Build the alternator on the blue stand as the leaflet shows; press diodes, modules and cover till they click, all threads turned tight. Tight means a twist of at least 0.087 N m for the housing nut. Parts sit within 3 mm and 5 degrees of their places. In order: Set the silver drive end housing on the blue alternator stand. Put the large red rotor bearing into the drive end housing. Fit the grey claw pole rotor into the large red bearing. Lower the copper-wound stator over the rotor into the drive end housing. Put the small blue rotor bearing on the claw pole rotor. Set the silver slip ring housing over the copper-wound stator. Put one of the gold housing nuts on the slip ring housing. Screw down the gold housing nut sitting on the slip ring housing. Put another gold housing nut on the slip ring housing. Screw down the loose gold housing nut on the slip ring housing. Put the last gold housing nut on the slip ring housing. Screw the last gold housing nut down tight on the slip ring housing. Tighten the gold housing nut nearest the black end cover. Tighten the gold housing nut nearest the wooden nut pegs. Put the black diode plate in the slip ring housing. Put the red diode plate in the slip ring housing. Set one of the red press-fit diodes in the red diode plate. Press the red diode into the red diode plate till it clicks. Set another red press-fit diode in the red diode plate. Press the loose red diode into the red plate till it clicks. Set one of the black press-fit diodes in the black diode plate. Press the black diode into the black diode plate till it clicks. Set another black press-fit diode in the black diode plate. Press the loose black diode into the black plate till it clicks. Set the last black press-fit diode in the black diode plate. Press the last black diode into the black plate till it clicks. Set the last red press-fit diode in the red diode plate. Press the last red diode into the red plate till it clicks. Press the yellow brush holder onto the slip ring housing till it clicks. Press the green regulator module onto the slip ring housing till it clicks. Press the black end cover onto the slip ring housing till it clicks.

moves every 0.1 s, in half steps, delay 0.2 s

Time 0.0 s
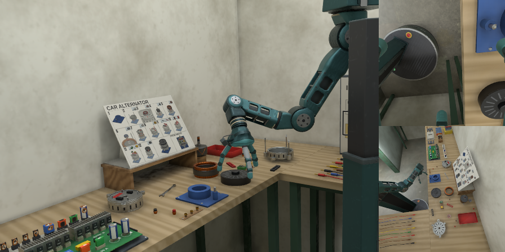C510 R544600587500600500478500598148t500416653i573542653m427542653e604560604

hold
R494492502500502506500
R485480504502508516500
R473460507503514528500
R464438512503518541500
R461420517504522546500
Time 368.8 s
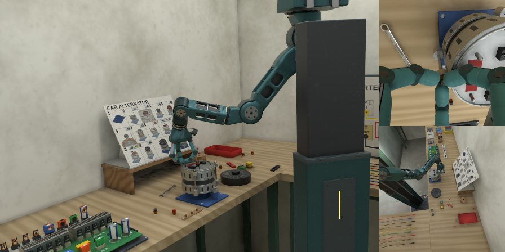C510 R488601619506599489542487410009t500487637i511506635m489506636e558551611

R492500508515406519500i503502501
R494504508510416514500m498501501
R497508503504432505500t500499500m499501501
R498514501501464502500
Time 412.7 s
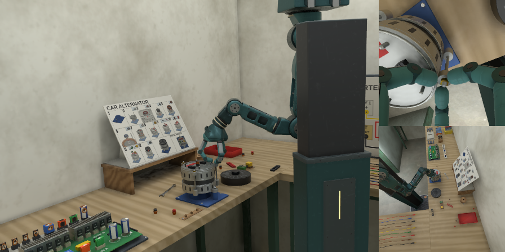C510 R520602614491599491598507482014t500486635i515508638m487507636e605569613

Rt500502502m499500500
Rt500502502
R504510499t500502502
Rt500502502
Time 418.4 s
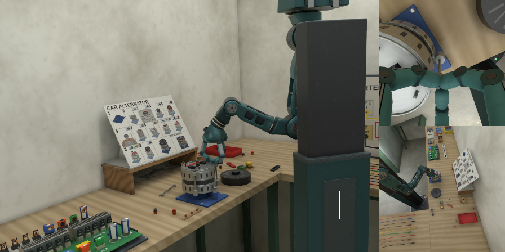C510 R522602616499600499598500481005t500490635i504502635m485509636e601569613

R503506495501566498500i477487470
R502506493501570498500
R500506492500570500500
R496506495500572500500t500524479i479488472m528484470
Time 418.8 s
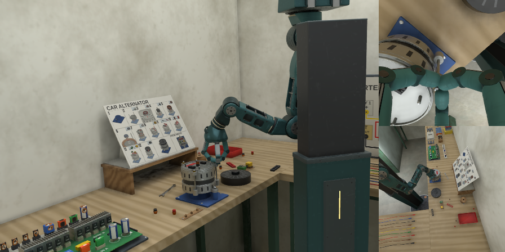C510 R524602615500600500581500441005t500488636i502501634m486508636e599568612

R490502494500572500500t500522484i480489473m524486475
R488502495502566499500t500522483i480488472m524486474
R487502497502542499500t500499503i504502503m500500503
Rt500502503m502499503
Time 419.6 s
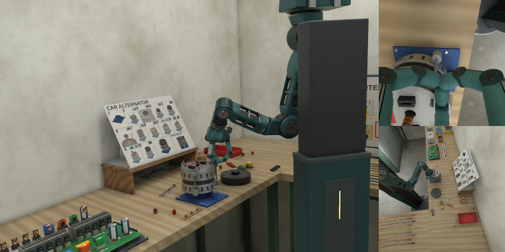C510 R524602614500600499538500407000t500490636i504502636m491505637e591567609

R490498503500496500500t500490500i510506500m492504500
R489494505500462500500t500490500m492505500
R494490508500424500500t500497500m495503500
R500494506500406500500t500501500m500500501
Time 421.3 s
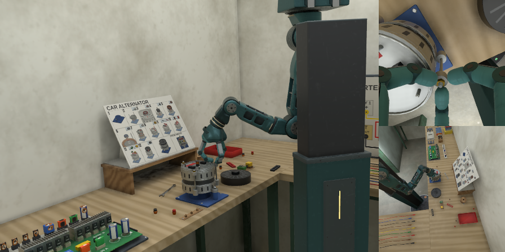C510 R521602615499600500598501482015t500485634i513508637m486508636e601568613

Rt500502502i496497500
Rt500502502i496497500m499501500
Rt500502502i495497500
Rt500497502i495497500
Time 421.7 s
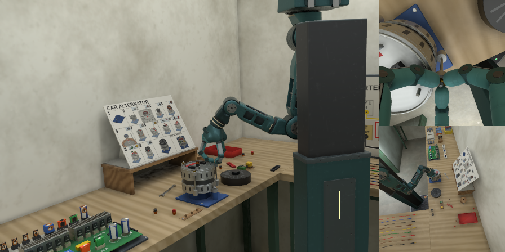C510 R521602615499600500598501482008t500489634i508505637m486508636e601568613

Rt500505497i489494491m511493492
Rt500514489i480488477m522487480
R504508499499506498500t500521482i474485465m528484470
R503508497499530498500
R505508496499554498500
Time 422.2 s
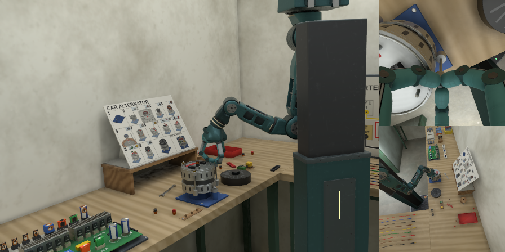C510 R522602615499600500598501481006t500489635i506504637m486508636e601568613

R505508496499566498500
R503506495501570498500
R500506494501570498500
R500506494499570498500t500521481i475486468
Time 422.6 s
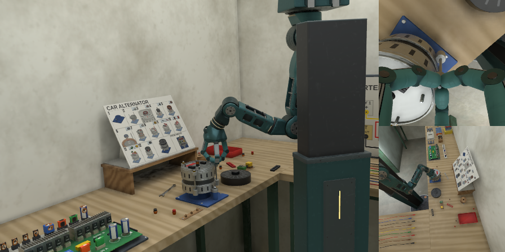C510 R522602615500600500581500441006t500490635i505503636m486508636e598568611

R498506494499572498500
R498506494501566498500
R497508497502544499500
Rt500522478m526484471
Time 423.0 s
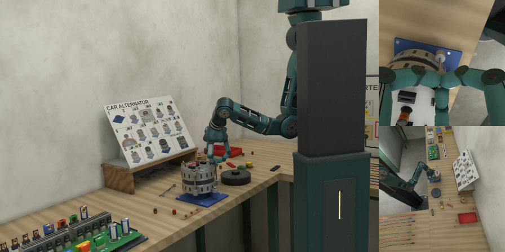C510 R523602614500600499544499410006t500488636i505503636m487507636e591567610

hold
Rt500523477m526484472
R496508499t500519483i480488477m521487480
R496504499t500507495i492495493m508495494
R496500499t500499500i500500501m499500500
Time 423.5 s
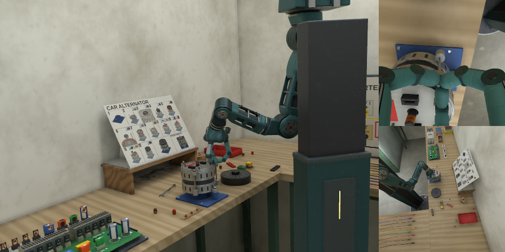C510 R523602614499600499539500408006t500488637i505503636m487507636e591567609

R496494499t500498500i501501500m499501500
R496488501t500498500i502501500m498501500
R496486501t500497500i503502500m497502501
R498488501t500496500i507504500m495503501
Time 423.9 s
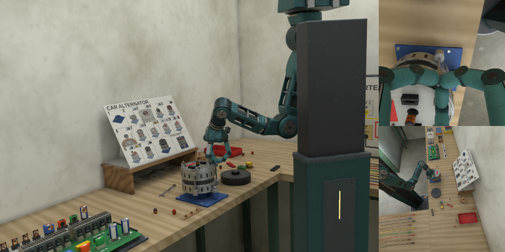C510 R523601614500600500538500408007t500486637i506503637m487507635e590567609

R500492500i508505500m497502500
Rm499500500
Rm502499500
Rt500500499
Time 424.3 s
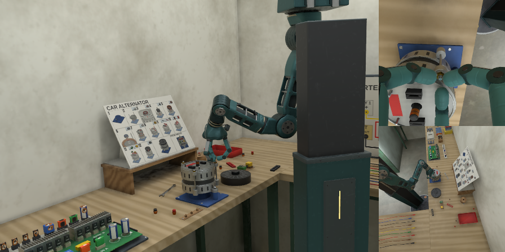C510 R522599614500600500537500407018t500482637i512507636m483510636e589566609

R500498500
R500486500
R497472497500496500500
R485466481500480500500
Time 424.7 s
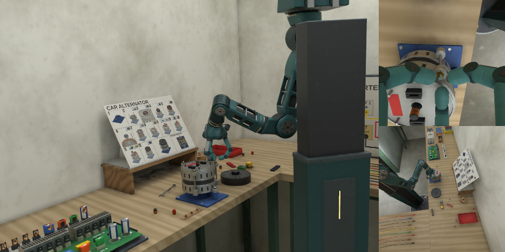C510 R522598614500600500536500407018t500482636i515509636m485509636e588566609

R470470465500462500500
R458484451500446500500
R451498443500436500500
R450510439500432500500
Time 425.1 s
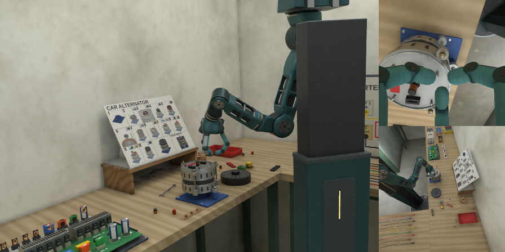C510 R516592607500600500559500419018t500482636i515509636m485509636e584565607

R451516441498434501500
R451520443498436501500
R455520448498440501500
R464518460499454502500
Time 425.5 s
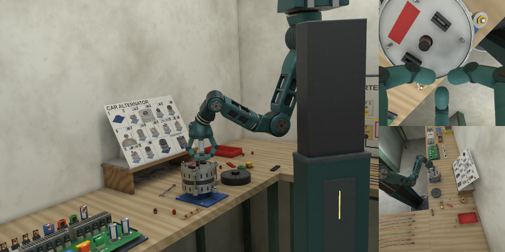C510 R506595594501600500591499458018t500482636i515509636m485509636e579563604

R476512473499470502500
R490506486498486501500
R499502496498496501500
hold
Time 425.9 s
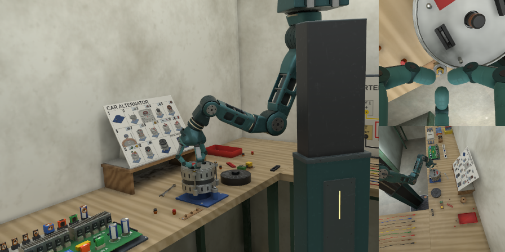C510 R500598588501600500598499481018t500482636i515509636m485509636e577562603

hold
hold
R498512501
R498522501
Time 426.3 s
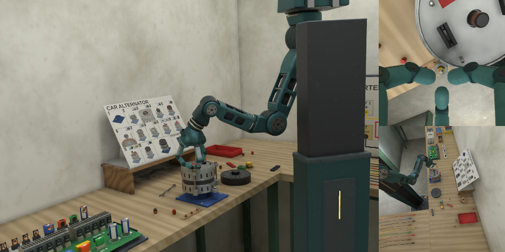C510 R500598588500600500598499481018t500482636i515509636m485509636e577562603

R501526502
R501522502
R501518502
R497514503500498500500
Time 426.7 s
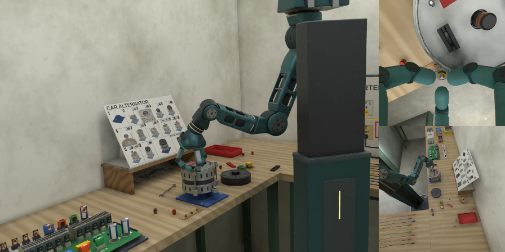C510 R500601588500600500598500481017t500482636i513508634m485509636e578562603

Ri503502503
Ri503502504
Rt500502500i501500503m502499500
Rt500505500i498499502m504498500
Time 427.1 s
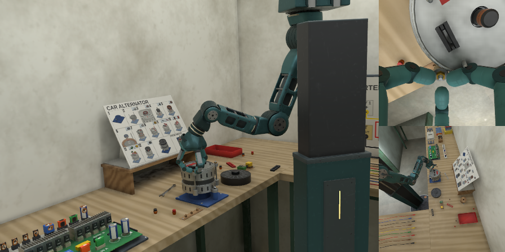C510 R501602587500600501598500481017t500483636i513508634m485508636e578562603

R495508505i498499502
Rt500499500i498499502m504498500
Rt500499500i497498502m504498500
Rm504498500
Ri498499502m504498500
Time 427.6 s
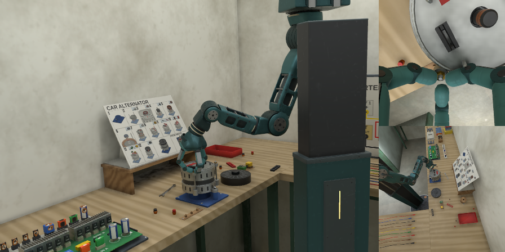C510 R501602587500600501598500481011t500483637i511507635m490506636e578562603

Ri497498502m504497500
Rm504497500
Rt500501499i501501501m500500499
Rt500511493i490494492m511494490
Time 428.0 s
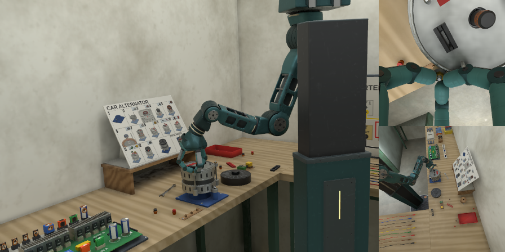C510 R501602588500600501598500481006t500483637i509505636m494503637e578562603

Rt500519486i480488480m520488477
R492508502498504501500t500525480i474485470m525485469
R490508503498528501500t500523480
R491508505498552501500
R491508505500564500500
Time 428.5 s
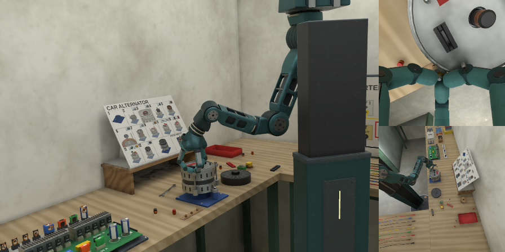C510 R501602587500600500597500477004t500486636i510506635m496502635e577562602

R491508506500568500500i473484470
R491506506500568500500
R492506510500568500500
R494506510500570500500
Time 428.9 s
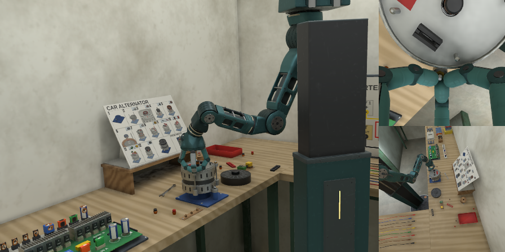C510 R500602587500600500577500436004t500486636i510506635m496502635e572559598

R495506512502566499500
R497506511501540498500
R499506511499516498500
R501506510500504500500
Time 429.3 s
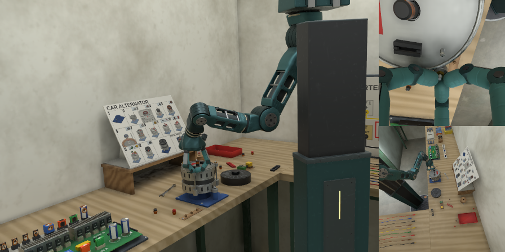C510 R499602587500600500539500408004t500486636i510506635m496502635e566555595

hold
hold
R501500510t500517487i477487478m520490478
R501494510499494498500t500506496i491495494m508496494
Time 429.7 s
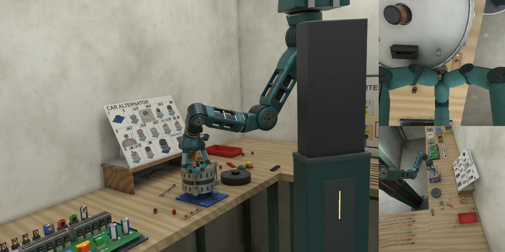C510 R499602587499600500537500407004t500486636i510506635m496502635e566555595

R503492510499460498500t500499500i499500500m499500500
R502488508500424500500t500498500i501501500
R504488507501404502500t500498499i502501500m498501500
R504494505499402502500t500497500i502501499m498501500
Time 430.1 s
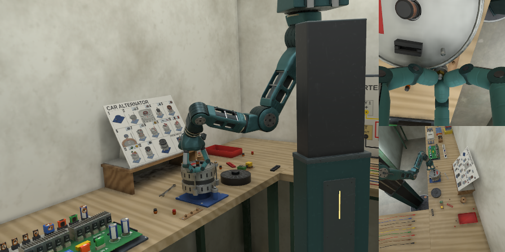C510 R499601587501600500562499421006t500485637i511507636m496502635e570557597

R503504503498412501500t500496500i503502500m491505501
R500508500501428502500t500499500m491505501
R499512498501456502500m492505501
R501514502t500501500i501501501
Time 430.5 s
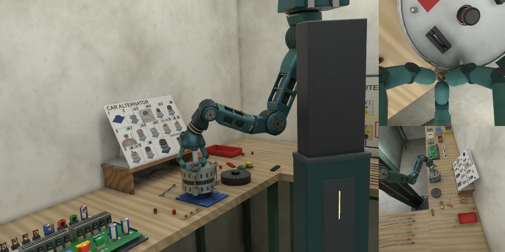C510 R500601588500600500597500475014t500481636i514508635m490506636e577562602

R497514505
Ri501501502
Ri502501503
hold
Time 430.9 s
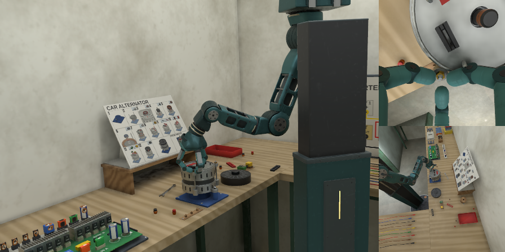C510 R501602587500600500598500482017t500482636i514508634m486508636e578562603

R495508505t500503500i500500503m502499500
Rt500505500i498499502m504498500
Rt500505500
Rt500500499i497498502m504497500
Rt500500499i497498501m504497500
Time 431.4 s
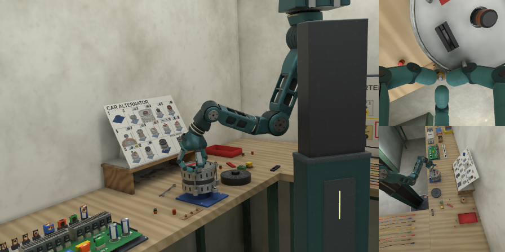C510 R501602587499600500598501481013t500484637i513507635m488507637e578562603

Ri497498501m504497500
Ri497498501m504497500
Ri497498501m505497500
Ri497498501
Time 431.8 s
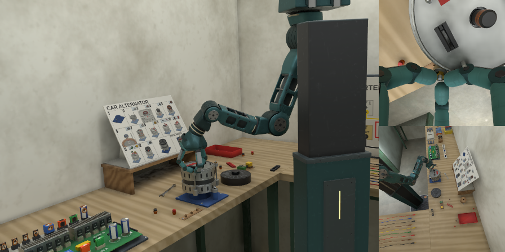C510 R501602587500600500598501481008t500484637i510506635m493504637e578562603

Rt500510494i490494492m510494490
Rt500518486i480489480m519489477
Rt500525479i474485469m525485466
R493510504499502498500
R493510504498520499500t500524479
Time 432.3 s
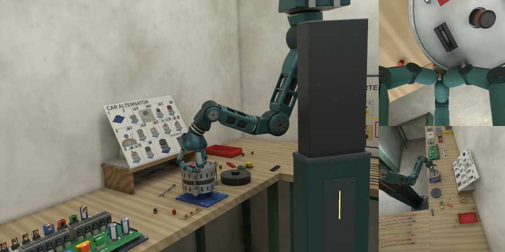C510 R501602588500600500598501481005t500484637i510506636m496502636e578562603

R492510502498540501500
R493510504500550500500
R493508504499552498500
R493508504499554498500
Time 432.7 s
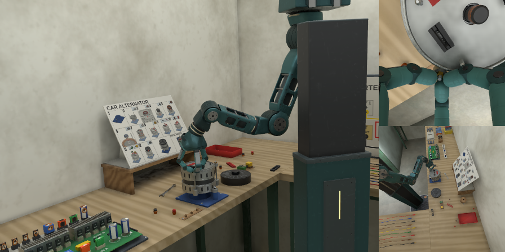C510 R500602587499600500593501463005t500484637i510506636m496503636e577561601

R493508506499554498500
R493508506499554498500
R493508506499550498500
R495508505501532498500
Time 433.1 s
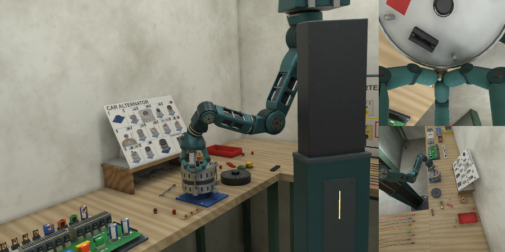C510 R500602587499600500572500431005t500484636i510506636m496503636e572559598

hold
R498508507500504500500
Ri473484468m525486468
hold
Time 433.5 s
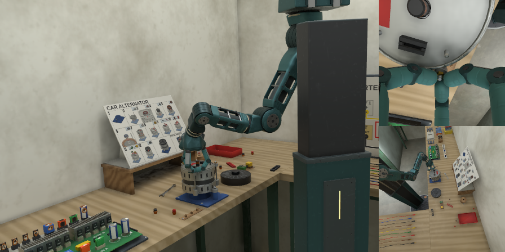C510 R500602587500600500559500419005t500484636i510506636m496503636e570557597

Rt500519485i478487477m521488477
R498502507t500507496i491495494m508495494
R498496507499496498500t500499500i500500501m500500501
R498492507499472498500t500498500i501501500m499501500
R500490506500444500500t500497500i502501500m498501500
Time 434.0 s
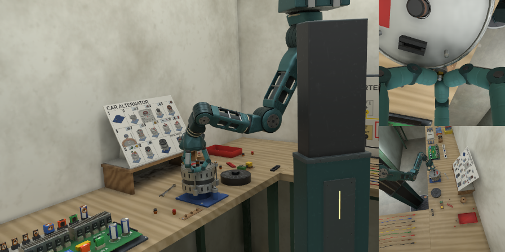C510 R500602587500600500559500419005t500484637i510506636m496502636e570558597

R503494503500428500500t500496500i502501499m497501499
R504498501500426500500t500496500i503502499m494503500
R502504501500434500500t500499500m491505500
R501508502501446502500t500502500i502501500
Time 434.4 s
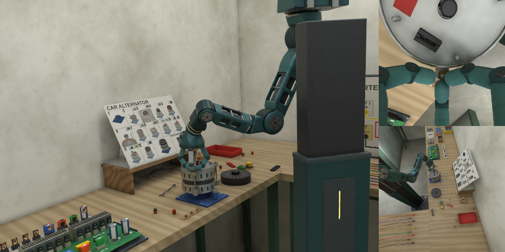C510 R500601588501600500587499451011t500481637i512507636m494504636e575561601

R500512500501468502500
R501514502500490500500
Ri501500502
R495512505
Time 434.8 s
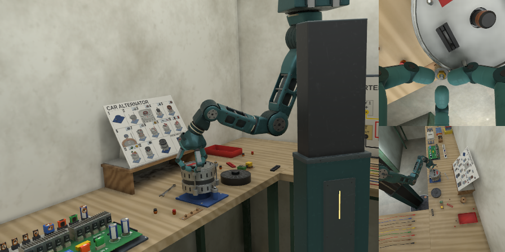C510 R500601587499600501598501482018t500482637i514508635m486508636e578562603

hold
Ri502501503
Rt500503500i500500503m502499500
Rt500505500i498499502m504498500
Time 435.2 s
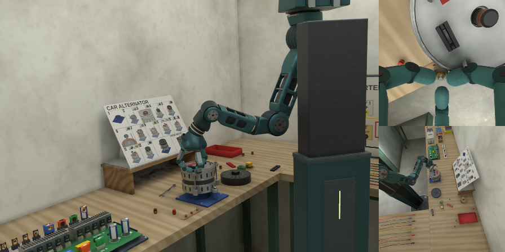C510 R501602587500600501598500481017t500482637i514508635m485508636e578562603

Rt500505500i498499502
Rt500499500i497498501m504498500
R495510505t500499499i497498501m504498500
Ri497498501m504498500
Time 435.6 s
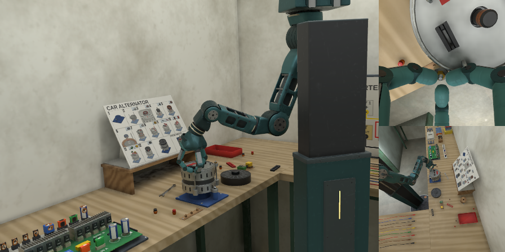C510 R501602587500600501598500481012t500485637i512507636m489506636e578562603

Ri501501501m504498500
Rm504497500
Rt500501500i500500501m501500500
Rt500504498i496498499m503498497
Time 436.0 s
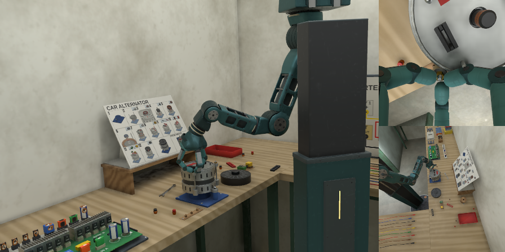C510 R501602587500600500598500481008t500484636i511506635m493504637e578562603

R495508504498504501500i495497498m503498496
R493508504498528501500t500504498
R493508504499552498500t500505498i494497498m503498498
R494508502499566498500t500504498i494496497m504497497
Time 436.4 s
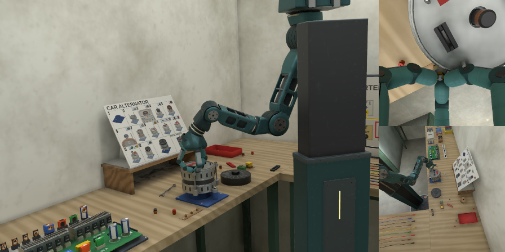C510 R500602588499600500596501473006t500485636i511506635m495503634e578562602

R494508502500568500500i493496496m506497495
R494508502500570500500t500504498i492496495m507496495
R495508504500570500500i491495494m508496494
R497508503500570500500i490495494m508495494
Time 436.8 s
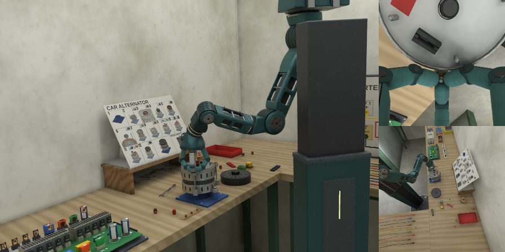C510 R500602588500600500573500431006t500486635i511506635m494503635e572559599

R497506503501566498500t500505497i490495493m509495493
R497506503501542498500i489494492m510495492
Rt500506497i487494490m510495491
R501508504500506500500i486493489m511495491
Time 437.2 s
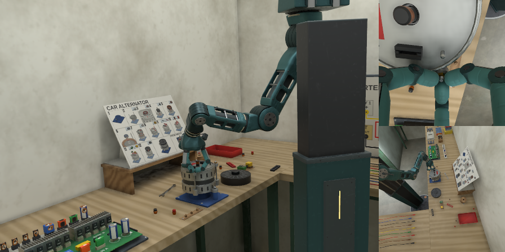C510 R499602588500600500539500408006t500487635i512507636m495503635e566555596

Ri485493488m512494490
Rt500507496i484492487m512494489
Rt500505497i487494491m510495492
R501502502t500502499i495498497m503498497
R501496502499496498500t500499500i501500500m499500500
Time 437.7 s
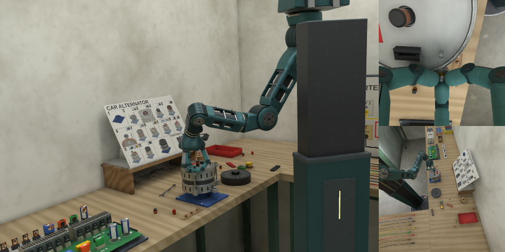C510 R499602588499600500538500407006t500487635i512507636m495503635e566555595

R502492501499462498500t500498500i501501500m499501500
R502490501500426500500t500497500i502501500m498501500
R506494500501408502500t500497500i503502500m497502500
R506498500501404502500t500498501m492505501
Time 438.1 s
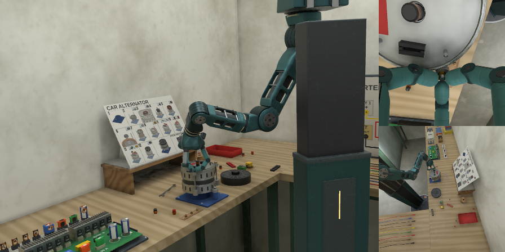C510 R499601588501600500562499422008t500485635i513507637m494504635e570557597

R504502501500412500500
R502508501500428500500
R501512502498458501500
R501514502500486500500
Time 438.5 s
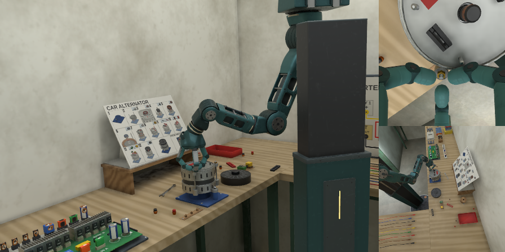C510 R500601588500600500597500475017t500483636i515509636m487508636e577562602

R497514505500498500500
hold
hold
Rt500505500i498499502m504498500
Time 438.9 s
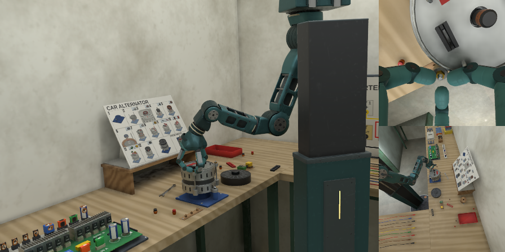C510 R501602587500600500598500481017t500483636i514508635m486508636e578562603

hold
Rt500505500
Rt500500499i497498501m504498500
Ri497498501m504498500
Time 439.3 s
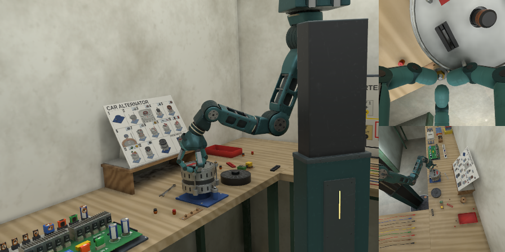C510 R501602587499600500598501481013t500485638i514508636m489506636e578562603

Ri497498501m504498500
Ri497498501m504498500
Ri497498501m504498500
Ri497498501
